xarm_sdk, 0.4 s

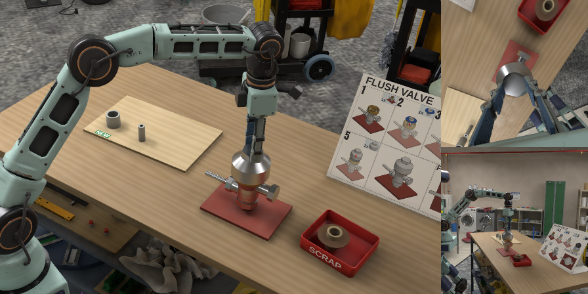R 594 -126 208, 0 0 -100, -51 -86 0, 46. Base. Camera -177 -844 1038, 53 57 -62, 76 -65 5
arm.set_servo_cartesian([593.6, -126.3, 207.9, -179.9, 0.1, -30.6])
arm.set_gripper_position(283)
base.move(0.0, 0.0, 0.0)

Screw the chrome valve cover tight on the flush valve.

arm.set_servo_cartesian([593.7, -126.2, 209.0, -180.2, -0.3, -76.7])
arm.set_gripper_position(210)
base.move(-0.1, 0.0, 0.0)
